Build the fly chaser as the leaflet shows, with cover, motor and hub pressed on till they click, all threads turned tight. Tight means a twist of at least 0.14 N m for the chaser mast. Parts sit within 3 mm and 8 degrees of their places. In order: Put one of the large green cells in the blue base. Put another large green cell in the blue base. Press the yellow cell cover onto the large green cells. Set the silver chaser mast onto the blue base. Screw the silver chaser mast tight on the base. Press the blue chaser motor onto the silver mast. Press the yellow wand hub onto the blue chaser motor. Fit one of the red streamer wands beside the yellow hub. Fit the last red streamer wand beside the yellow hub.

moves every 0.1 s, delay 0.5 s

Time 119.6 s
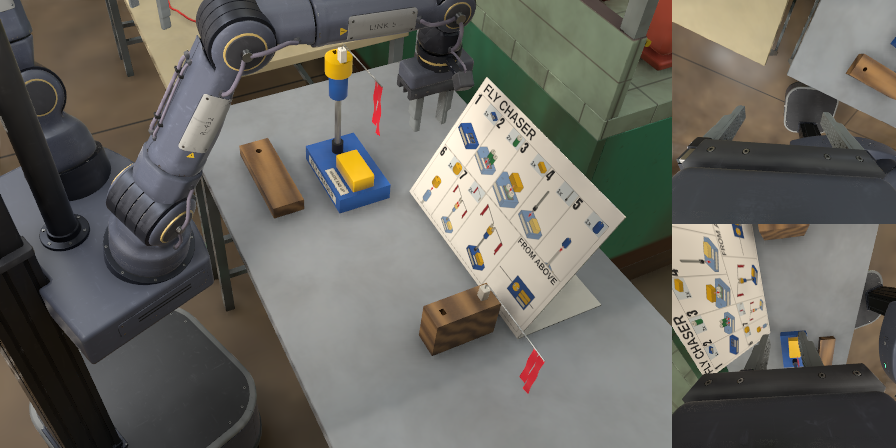C548 R550696483498600504408500460040e476632458 L410707595500600500569500427110e350626550

R522524460
R520529463
R517533467
R513536474
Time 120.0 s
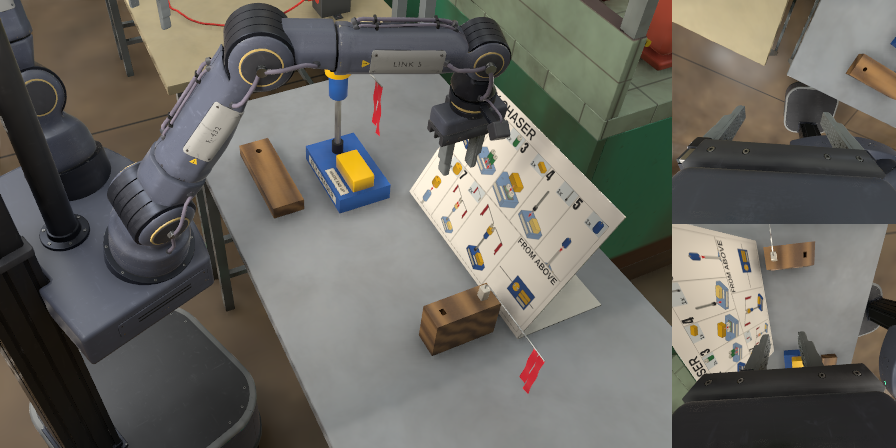C548 R561703464498600504408500460040e485638456 L410707595500600500569500427110e350626550

R510537481
R507540487
R504539491
R501532495
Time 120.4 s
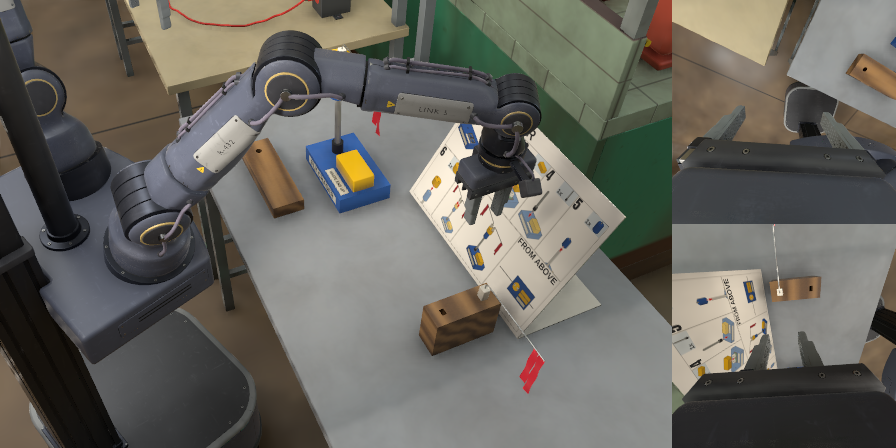C548 R570716447497600505408500460040e495646452 L410707594500600500569500427110e350626550

R500524498
R499513499
hold
R499498500
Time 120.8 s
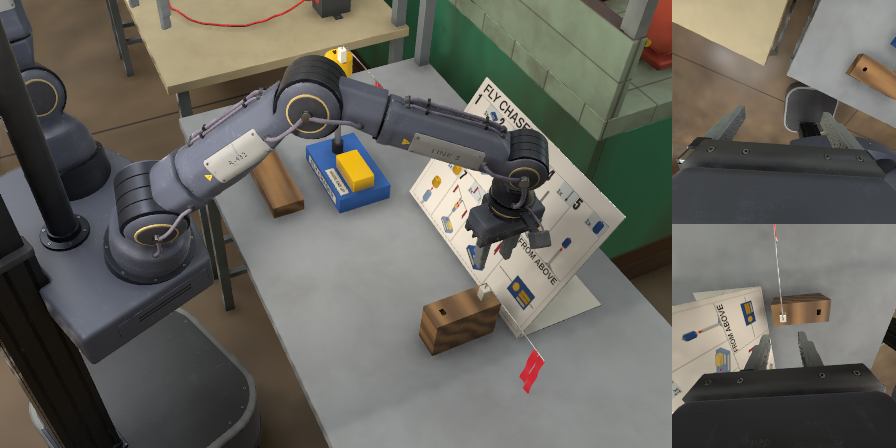C548 R574733441497600505408500460040e501653450 L410707594500600500569500427110e350626550

hold
hold
hold
R498498501
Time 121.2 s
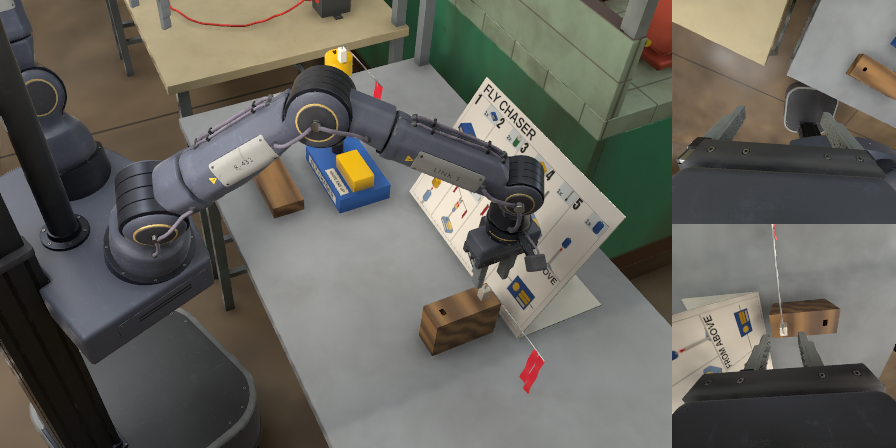C548 R574740440498600505408500460040e503656450 L410707594500600500569500427110e350626550

hold
hold
R499499500
hold
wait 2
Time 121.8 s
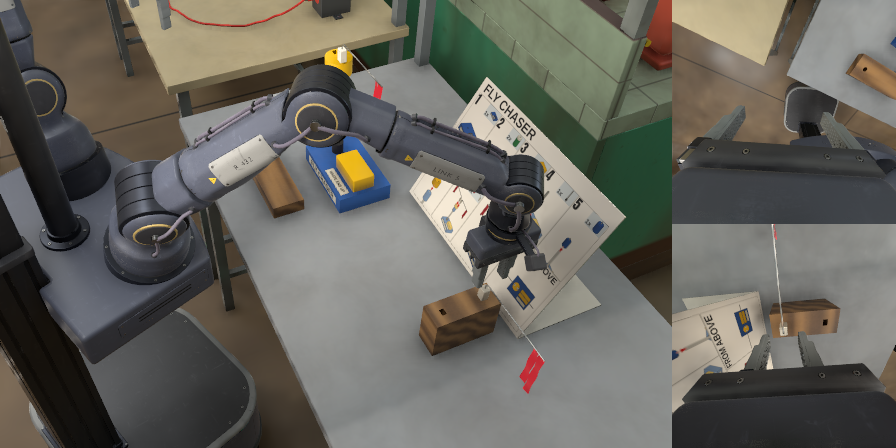C548 R574740441498600505408500460040e502655451 L410707594500600500569500427110e350626550

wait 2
R499508501
R498517502
R498522502
R499522501
R498520500501500500500
R498517501
